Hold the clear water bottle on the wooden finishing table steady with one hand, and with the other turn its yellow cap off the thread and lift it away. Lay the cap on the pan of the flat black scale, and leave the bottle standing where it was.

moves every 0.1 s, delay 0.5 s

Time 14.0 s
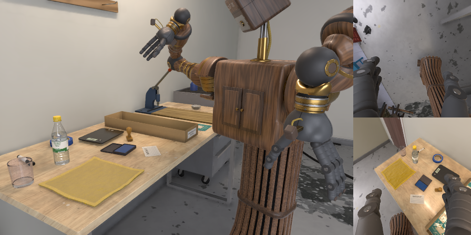C514 R466502547438573471462503592126t500425645i523574647m500574647r477574647e495514629 L564562377500600500437500577126t500576645i523426647m500426647r477426647e634462404

hold
R500498500e500498500 L500498500
R500494500e500494500 L500494500e500494500
R500488500e500488500 L500488500e500488500
R501482500e502481501 L501482500e500483500
R501477500e515471506 L501477500e501479501
R501473500e533460512 L501473500e501477503
R501475500e522467507 L501476501e500478502
R502478500e503478501 L501479501e500480500
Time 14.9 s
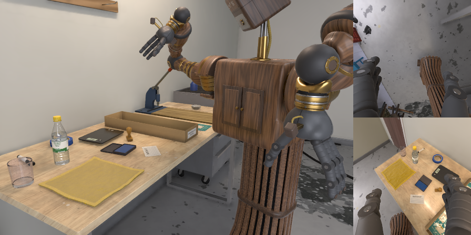C514 R466501547438573472462503592126t500425645i523574647m500574647r477574647e495513629 L564560377500600500437500577126t500576645i523426647m500426647r477426647e634461404

R500480500e496483499 L499481500e500480499
R498480500e498481500 L498480499e500480500
R499480500e501479500 L499479500e500480500
R501481500e497482499 L501480500e500480500
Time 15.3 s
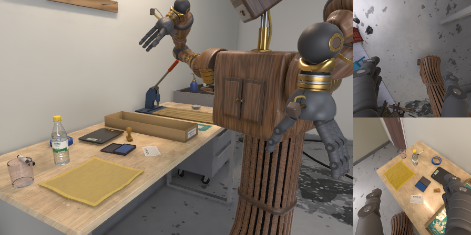C514 R466492547438573472462503592126t500425645i523574647m500574647r477574647e503500632 L564551376500600500437500577126t500576645i523426647m500426647r477426647e634452405

R502480500e498481499 L502481500e500480500
R501479500e499480500 L500480500e500480499
R500479500e502478500 L499479500e500479500
R499480500e498481500 L500480500e500480500
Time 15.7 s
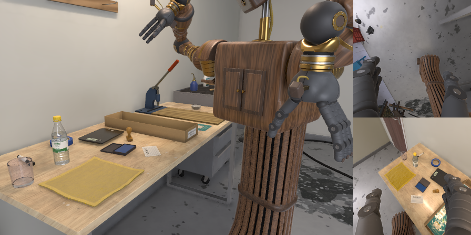C514 R466481547438573472462503592126t500425645i523574647m500574647r477574647e504491632 L564541376500600500437500577126t500576645i523426647m500426647r477426647e634443405

R499481500e496482499 L500481501e500480500
R500480500e498481499 L500480501e500480500
R501480500e499480500 L501480500e500480500
R501482500e489487497 L501482500e500481498
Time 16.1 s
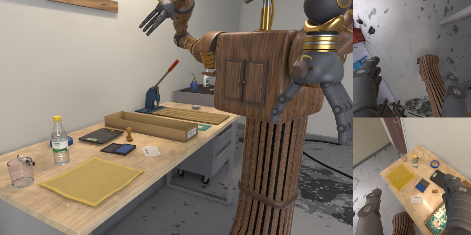C514 R467472547438573472462503592126t500425645i523574647m500574647r477574647e504482632 L564532376500600500437500577126t500576645i523426647m500426647r477426647e634434405

R501487500e467501488 L500487500e499483497
R499493500e474503490 L499493500e499490498
Re494500497
hold
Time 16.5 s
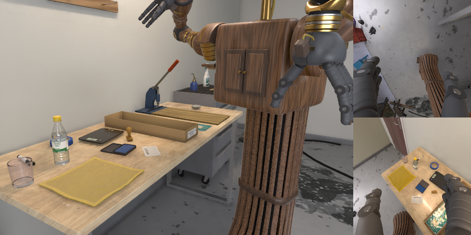C514 R466463547438573472462503592126t500425645i523574647m500574647r477574647e504473632 L564523377500600500437500577126t500576645i523426647m500426647r477426647e634425405

hold
hold
hold
Ri500502499r500502499
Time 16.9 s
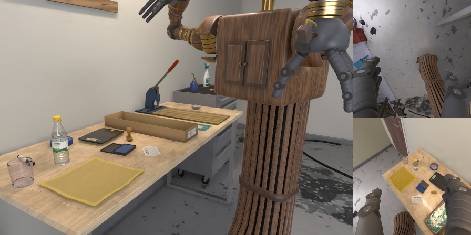C514 R466459547438573471462504592126t500425645i523574647m500574647r477574647e495471629 L564519377500600500437500577126t500576645i523426647m500426647r477426647e634418404

Ri500510496r500510496
Ri500517491r500517491
Ri500515492r500515492
Ri500516490r500516490
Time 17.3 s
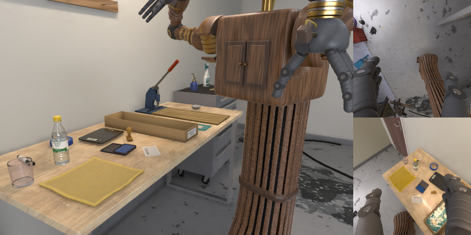C514 R467459547438573472462503592126t500425645i523574647m500574647r477574647e495471629 L564518377500600500437500577126t500576645i523426647m500426647r477426647e634418404

Ri500514489r500514489
Ri500510492r500510492
hold
hold
